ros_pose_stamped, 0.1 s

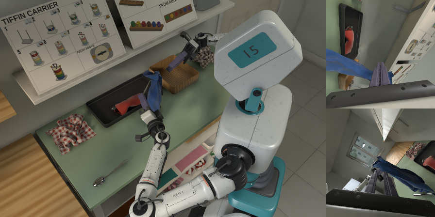R 470 -202 1079, 23 97 -5, 38 -14 -91, 22. L 522 -7 1032, 73 -69 1, 31 34 89, 2. Base. Camera 51 764 1942, 29 -61 -74, -90 -43 0
right_pose: {position: {x: 0.4700, y: -0.2021, z: 1.0790}, orientation: {x: -0.722, y: -0.065, z: -0.220, w: 0.653}}
right_gripper: {position: 0.0224}
left_pose: {position: {x: 0.5217, y: -0.0074, z: 1.0324}, orientation: {x: 0.562, y: 0.424, z: 0.116, w: 0.701}}
left_gripper: {position: 0.0017}
base: {forward: 0.0000, left: 0.0000, turn_left: 0.000}

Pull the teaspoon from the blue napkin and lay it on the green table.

right_pose: {position: {x: 0.4646, y: -0.1999, z: 1.0753}, orientation: {x: -0.720, y: -0.073, z: -0.205, w: 0.659}}
right_gripper: {position: 0.0194}
left_pose: {position: {x: 0.5224, y: -0.0076, z: 1.0321}, orientation: {x: 0.561, y: 0.425, z: 0.116, w: 0.701}}
left_gripper: {position: 0.0000}
base: {forward: 0.0000, left: 0.0001, turn_left: 0.000}
